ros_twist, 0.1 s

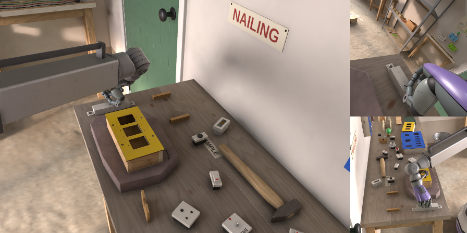R 660 431 14, 0 0 -100, -42 91 0, 0, tips 18 42 102, 20 52 102, 7 33 78, -8 29 71, -17 30 63. Base. Camera 481 -378 601, 37 70 -62, 90 -44 3

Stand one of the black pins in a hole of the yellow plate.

twist: {linear: {x: 0.000, y: 0.000, z: 0.000}, angular: {x: 0.00, y: 0.00, z: 0.00}}
gripper: {position: 0.000}
thumb: {thumb_x: 0.000, thumb_y: 0.000, thumb_z: 0.000}
index: {index_x: 0.000, index_y: 0.000, index_z: 0.000}
middle: {middle_x: 0.000, middle_y: 0.000, middle_z: 0.000}
ring: {ring_x: 0.000, ring_y: 0.000, ring_z: 0.000}
little: {little_x: 0.000, little_y: 0.000, little_z: 0.000}
cmd_vel: {linear: {x: 0.000, y: 0.000}, angular: {z: 0.00}}
